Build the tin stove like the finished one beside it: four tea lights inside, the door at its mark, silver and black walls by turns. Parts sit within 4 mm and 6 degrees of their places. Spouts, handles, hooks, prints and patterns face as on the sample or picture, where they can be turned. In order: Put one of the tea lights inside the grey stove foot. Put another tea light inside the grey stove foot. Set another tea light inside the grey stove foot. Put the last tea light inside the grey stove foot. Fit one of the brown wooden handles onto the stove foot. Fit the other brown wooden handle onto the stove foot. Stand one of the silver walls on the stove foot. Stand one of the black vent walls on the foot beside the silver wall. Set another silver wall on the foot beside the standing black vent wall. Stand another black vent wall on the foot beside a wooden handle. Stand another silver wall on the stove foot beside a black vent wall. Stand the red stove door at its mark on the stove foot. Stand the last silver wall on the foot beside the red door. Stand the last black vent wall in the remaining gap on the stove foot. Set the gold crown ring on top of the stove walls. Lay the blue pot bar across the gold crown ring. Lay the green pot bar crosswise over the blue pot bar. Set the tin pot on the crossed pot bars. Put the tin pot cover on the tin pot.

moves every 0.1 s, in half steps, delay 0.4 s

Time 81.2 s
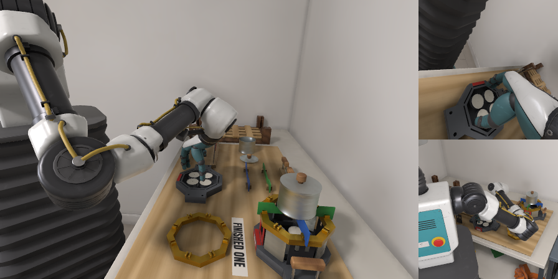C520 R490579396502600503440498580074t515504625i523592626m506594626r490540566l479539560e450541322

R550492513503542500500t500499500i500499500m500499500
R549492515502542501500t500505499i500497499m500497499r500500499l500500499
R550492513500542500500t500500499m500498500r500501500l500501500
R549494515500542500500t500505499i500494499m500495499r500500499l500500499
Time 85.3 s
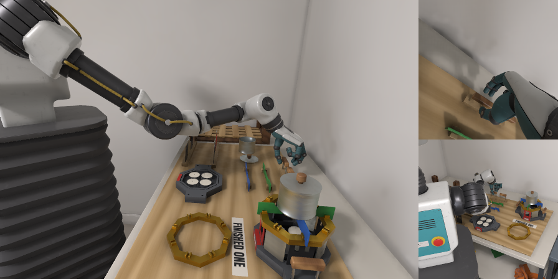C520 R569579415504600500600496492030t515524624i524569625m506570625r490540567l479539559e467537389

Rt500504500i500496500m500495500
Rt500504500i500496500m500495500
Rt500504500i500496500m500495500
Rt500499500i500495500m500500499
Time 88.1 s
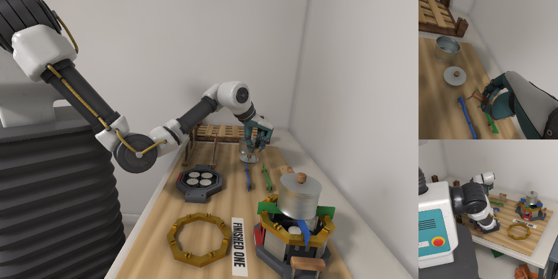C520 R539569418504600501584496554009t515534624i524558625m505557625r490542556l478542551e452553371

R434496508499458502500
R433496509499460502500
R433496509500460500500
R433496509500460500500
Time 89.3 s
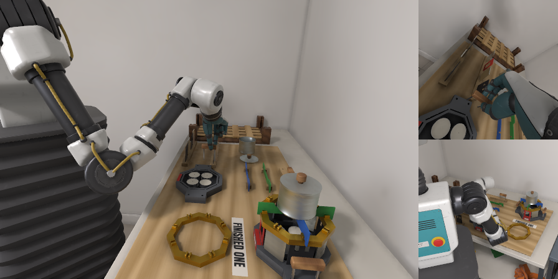C520 R502568422504600503517497598009t515534624i524558625m505557625r490543556l478542551e442558357

hold
hold
hold
R499498502500496500500
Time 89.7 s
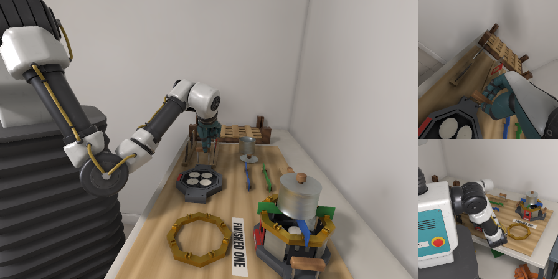C520 R498572423504600503509497600009t515534624i524558625m505557626r490543556l478542551e439560357

R498500503500494500500
R498502503500492500500
R498504503500492500500t501519493m500488494
hold
hold
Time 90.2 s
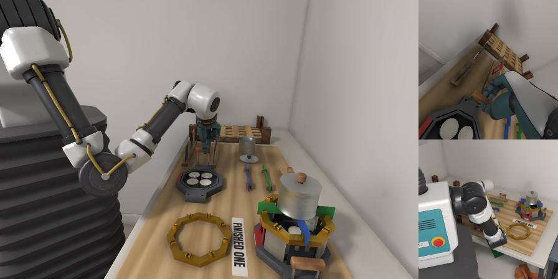C520 R497572423503600503507497600009t515534624i524558625m505557625r490543556l478542551e439560356

R499496502
hold
hold
R499504504
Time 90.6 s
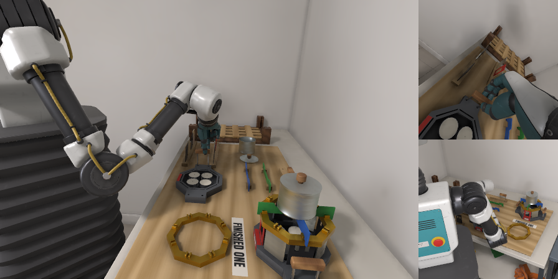C520 R497573423503600503503497600009t515534624i524558625m506557625r490543556l478542551e440560357

R501508506
R499506504
hold
hold
R497510500t502528488i498487495m499484491
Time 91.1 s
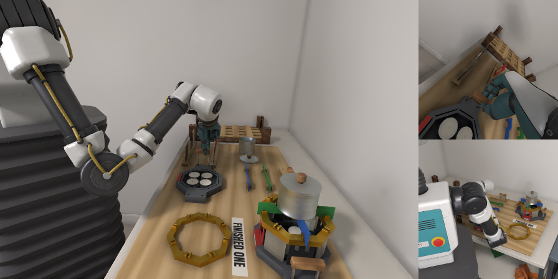C520 R498574424503600503503497600009t515534624i524558625m506557625r490543556l478542551e440560357

R498520499502500501500t503533485i497484494m499482490
R498524499t503533484
R498524499502500501500
R497524500i497484493m501481489
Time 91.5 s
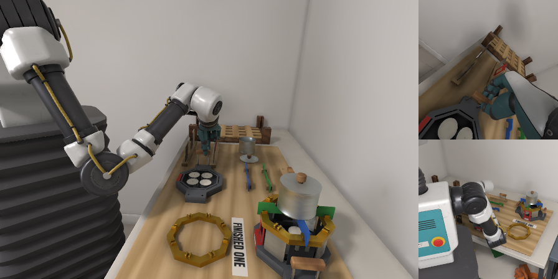C520 R498575424503600503503497600008t515534624i524558625m507557625r490543556l478542551e439560357

R497524500
R499520502
hold
hold
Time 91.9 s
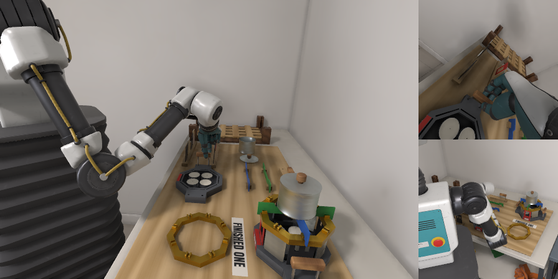C520 R498577424503600505503495600008t514535624i523558625m503557625r490543556l478542551e438560356

R498508499
R498500499
R497500500
hold
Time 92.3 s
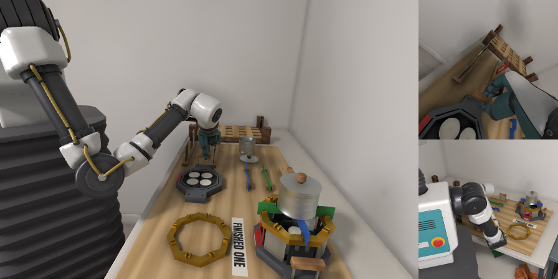C520 R498578424503600505503495600008t515535624i523558625m508557625r490543556l478542551e438560356

hold
Rt501518494i499492497m498490495
Rt501500500i500499500m500499500
R499500502t500498500i500502500m500502500
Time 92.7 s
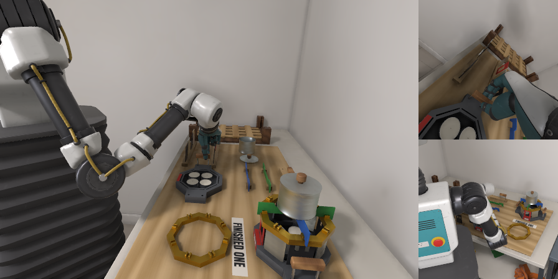C520 R498578424503600505503495600008t515534624i523557625m508557625r490543556l478542551e438560356

Rt500496500i500504500m501504500
Rt500491500i500511500m500512500r500499502l500499501
Rt500489500i500512500m499513500r500497503l501497503
Rt500494500i501507500m498508500r500498506l500499504
Rr500499504l500499503
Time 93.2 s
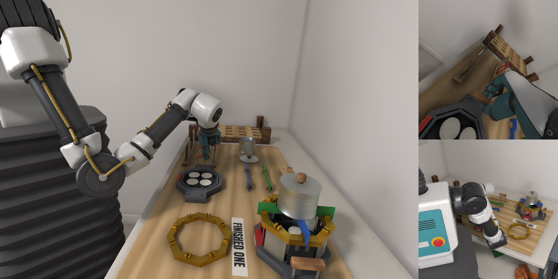C520 R498578424502600504503495600013t515531624i523560625m508559625r490543556l478542551e438560356

Rl500501504
Rr500500502l501499504
Rl501499504
Rr500500502
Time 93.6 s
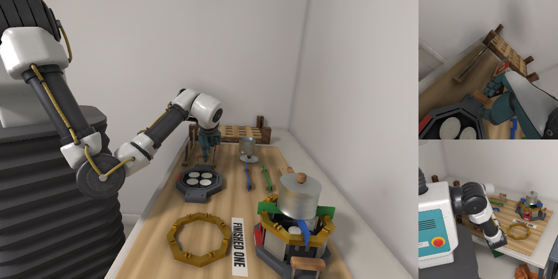C520 R498579424502600504503495600033t515522624i523570625m507571625r490540560l478540554e438560356

Rr500500502
Rr500500502
R499486502r500500502
R500466500
R507454498500504500500
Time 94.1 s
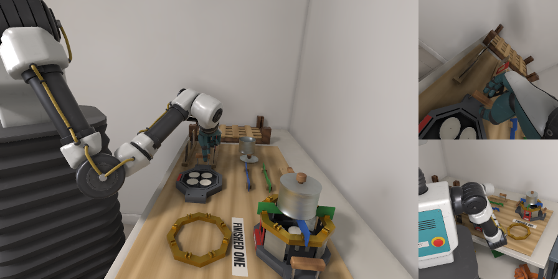C520 R498579424502600505503495600033t515523624i524570625m507571625r490540564l479539559e438560356

R515460494500510500500
R528476489500518500500
R539488485500530500500
R551494479500538500500
R555496477500542500500
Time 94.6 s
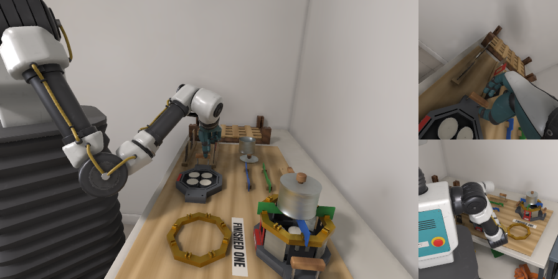C520 R498574423503600505504495600033t515523624i524570625m507571625r490540566l479539559e440559355

R559496475500542500500
R561496476500542500500
R561498476500542500500
R558498476500542500500
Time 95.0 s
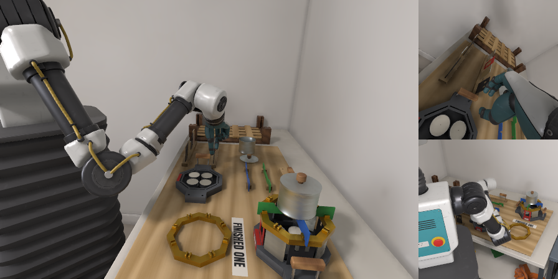C520 R506571420503600504522495597033t515523624i524570625m507571625r490540566l479539559e443557352

R558498476501542498500
R559496475498542499500
R559496475498540499500
R559496475500542500500
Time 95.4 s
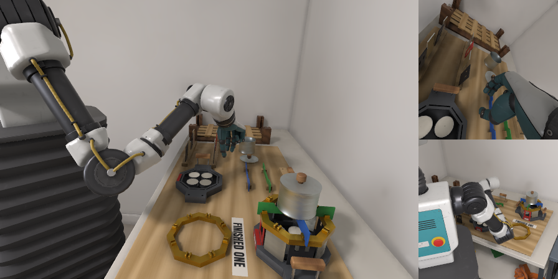C520 R518571415503600503548495587033t515523624i524570625m507571625r490540566l479539559e447555350

R558496476500542500500
R559496475498542499500
R558496476498542499500
R559498475500542500500
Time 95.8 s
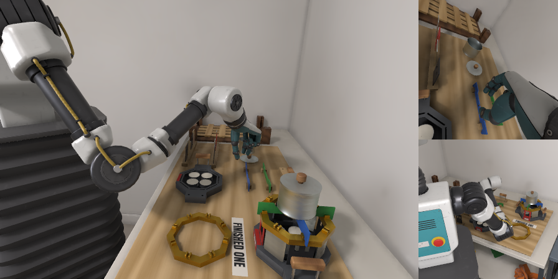C520 R530571410504600502571496571033t515523624i524570625m507571625r490540566l479539559e449554352

R559496475500542500500
R559496475498542499500
R559496475498542499500
R558496476500542500500
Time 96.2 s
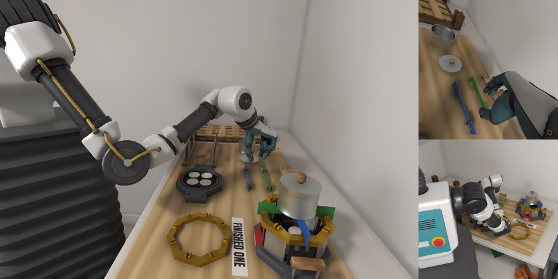C520 R542571405504600501588496548033t515523624i524570625m507571625r490540566l479539559e453552357

R555496477500540500500
R547496481498540499500
R538502483498532499500
R528514489500520497500
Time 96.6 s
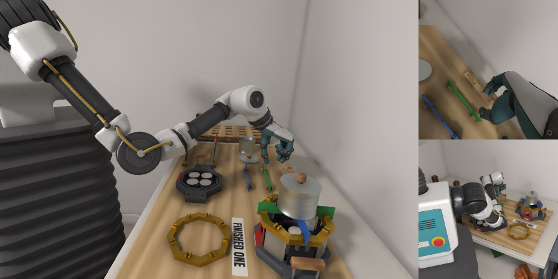C520 R554571400503600500598496521033t515523624i524570625m507571625r490540566l479539559e459549364

R517528491501510498500
R506538495
R500534497
R497518500498500499500
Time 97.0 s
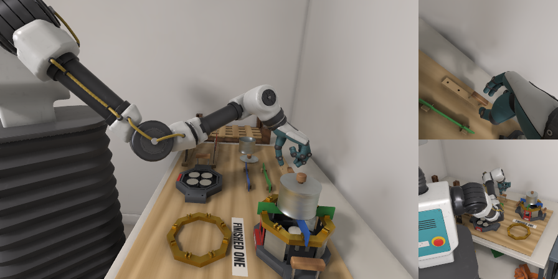C520 R564571396503600500600497496033t515523624i524570625m507571625r490540566l479539559e464544371

hold
hold
R497496500
hold
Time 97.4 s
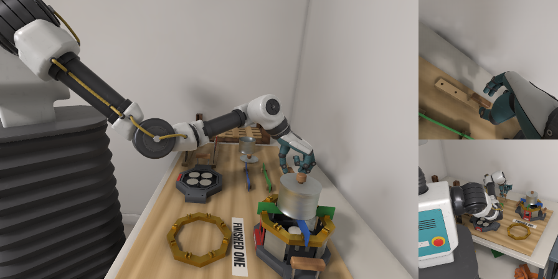C520 R567578394503600500600497491033t515523624i524570625m507571625r490540566l479539559e465544372

hold
R496496499
hold
R496496499
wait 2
Rt500505500i500495500m500495500
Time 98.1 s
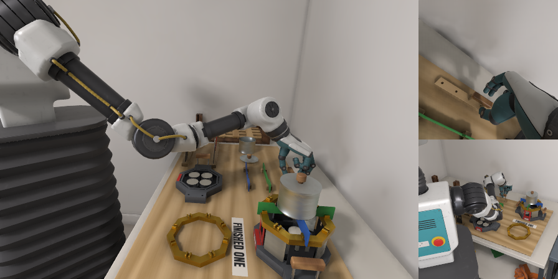C520 R567579394504600499600496491033t515523624i524570625m507571625r490540566l479539559e465544372

R497494498
Ri500495500m500495500
Rt500504500i500495500m500495500
Ri500495500m500495500
Rt500504500i500495500m500495500
Rt499504500i500495500m500495500
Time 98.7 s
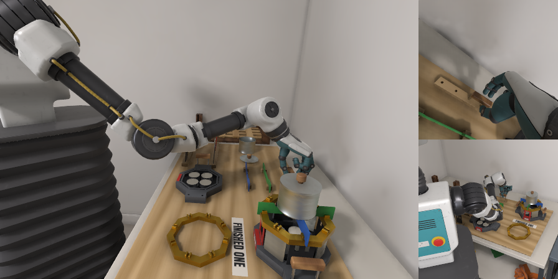C520 R567579394504600499600496491024t515527624i524566625m507566625r490540566l479539559e464544372

Rt499504500i500495500m500495500
Rt500502500i500495500m500495500
Rt500504499i499498499m500498499
Rt501512496i499495498m499496497r500500498l500500498
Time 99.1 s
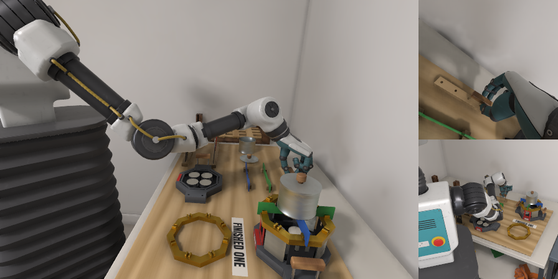C520 R567579394504600499600496491014t516531624i524560625m507560625r490540566l479539559e464544372

R497498500t502520493i498493497m499493496r500500497
Rt502520493i498491497m499491496l501500497
Rt502520493i498490496r500500497
Rr500500497l501501497
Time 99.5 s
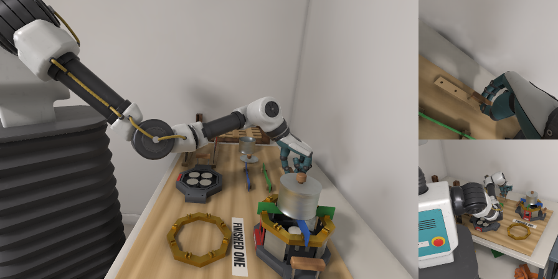C520 R567579394504600499600496491011t515531625i524557626m507557626r490540566l479539559e464544372

hold
Rr500500497l500500498
Rl500500498
Rr499501497l500500498
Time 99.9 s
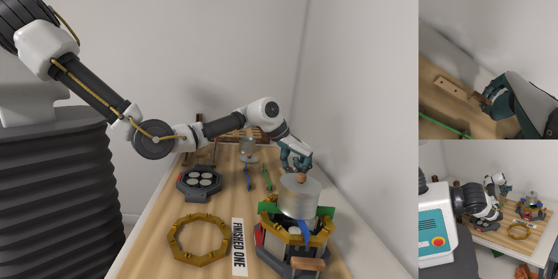C520 R567579394504600499600496491009t515533624i524557625m506557625r491540561l479539556e464544372

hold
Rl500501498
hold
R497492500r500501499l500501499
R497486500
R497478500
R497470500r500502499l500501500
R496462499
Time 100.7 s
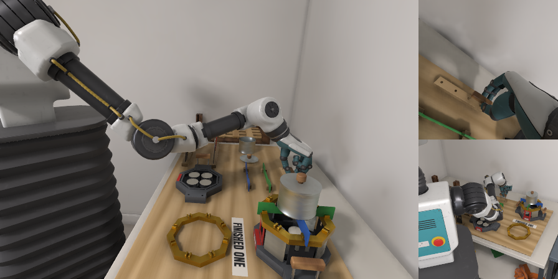C520 R567579394504600499600496491009t515533624i524557625m506557625r490541557l479541551e464544372

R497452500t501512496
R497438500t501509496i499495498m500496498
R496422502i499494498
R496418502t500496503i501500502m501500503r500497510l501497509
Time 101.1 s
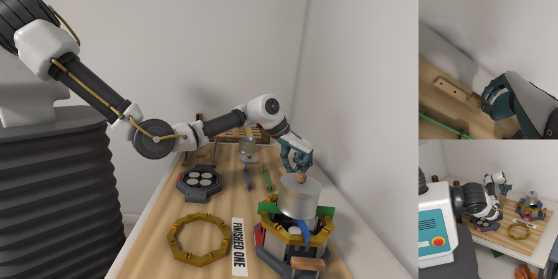C520 R567576394504600499600496491000t515539623i523553624m506555624r490542556l478541551e465544371

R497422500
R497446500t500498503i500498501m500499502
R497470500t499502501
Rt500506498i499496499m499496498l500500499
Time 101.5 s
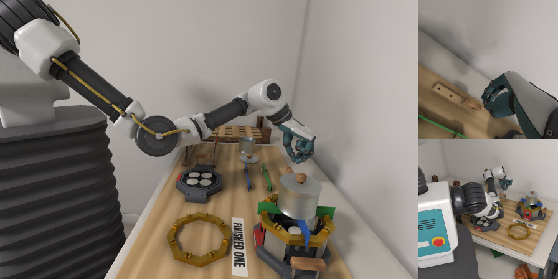C520 R566565394504600499600496491000t515544621i523552624m506551623r490543556l478542551e467542371

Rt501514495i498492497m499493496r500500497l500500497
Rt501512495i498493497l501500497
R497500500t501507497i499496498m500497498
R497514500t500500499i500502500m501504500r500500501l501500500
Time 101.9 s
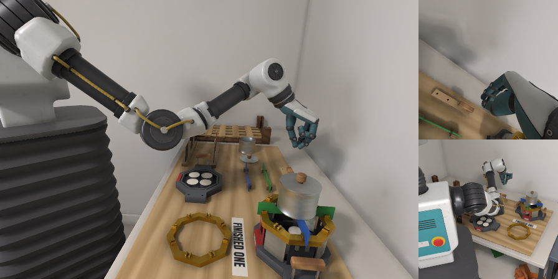C520 R566555394504600499600496491000t515541625i524551626m506551626r490540566l479539560e470538372

R497532500t500488501i501511501m501513501r500500502l500500502
R496546499t500481501i501521502m500516501
R497550500i500514500m500516500r500500502
R497550500t500490500i499509499m500510500l500500501
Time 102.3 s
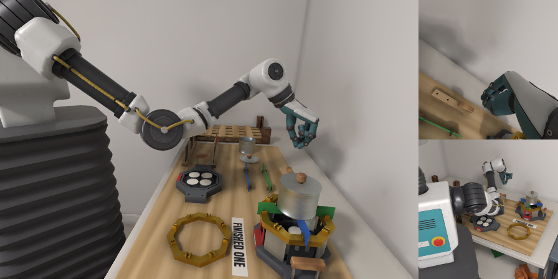C520 R567555394504600499600496491000t515543624i524550625m506550625r490540563l479539557e470538372

R497548500i499503499
R496550502
R496548502
R497546500
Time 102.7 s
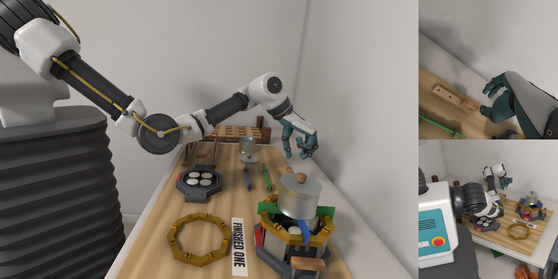C520 R567564394504600499600496491027t515525624i524568626m506567625r490540565l479539559e468541371

R498538499
R497522500
hold
R497496500
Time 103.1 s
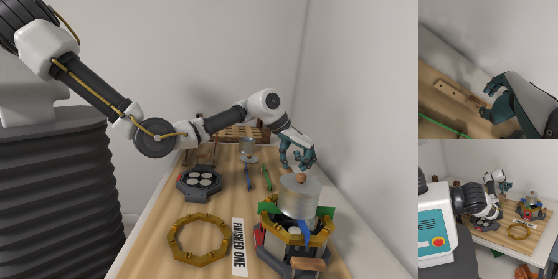C520 R566575394504600499600496491032t515523624i523570626m506570625r490540566l479539559e465543372

hold
hold
hold
Rt500505500i500495500m500495500
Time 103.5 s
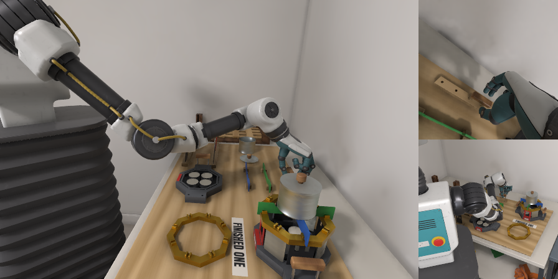C520 R567579394504600499600496491032t515523624i523570626m506570625r490540566l479539559e464544372

hold
Rt500505500i500494500m500495500
Rt500504500i500494500m500495500
R499496502t500504500i500494500m500495500
Rt500504500i500494500m500495500
Rt500504500i500494500m500495500
Rt500504500i500494500m500495500
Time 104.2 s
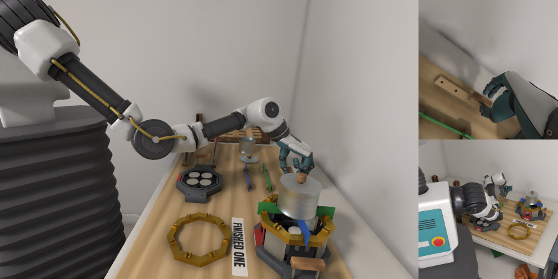C520 R567579394504600499600496491022t515528624i523565626m506565625r490540566l479539559e464544372

Rt500499500i500499499m500495500
Rt500506498i499496498m500498498
Rt501514495i499493497m500496497r500500498l500500498
Rt502522493i498490497m499494496r500500497
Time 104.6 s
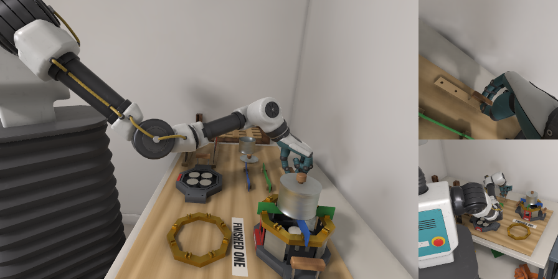C520 R567579394504600499600496491012t515532624i524558626m506559626r490540566l479539559e465544372

Rm499492496r500500497l501500497
Rt502520493i498489496r500500497
Rr500500497l501501497
Rr500500497
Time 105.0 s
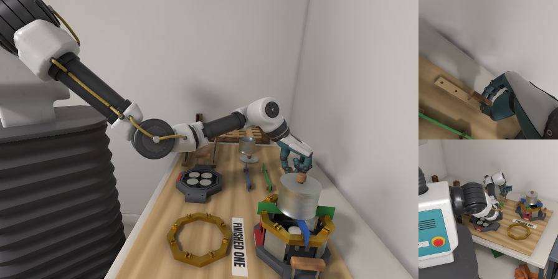C520 R567579394504600499600496491010t515532624i524557625m506557625r490540566l479539559e465544372

Rr500500497l500500498
Rr500501497l500500498
hold
hold
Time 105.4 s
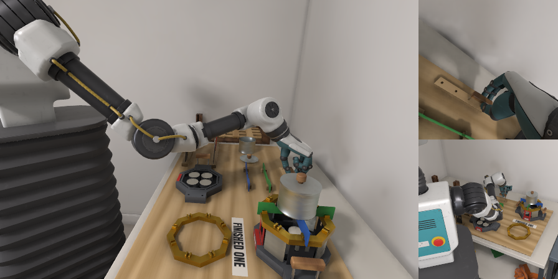C520 R567579394504600499600496491009t515533624i525557626m506557625r490540562l479539556e465544372

Rr499501498l500501499
hold
R497494500
R497488500r500501499l500501499
R497480500
R496472499
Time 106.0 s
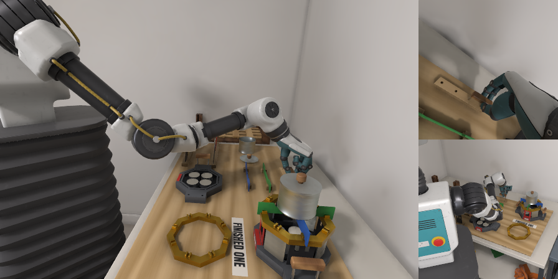C520 R567579394504600499600496491009t515533624i525557626m506557625r490541557l479540552e465544372

R496464499
R496456499
R497444500
R497428500
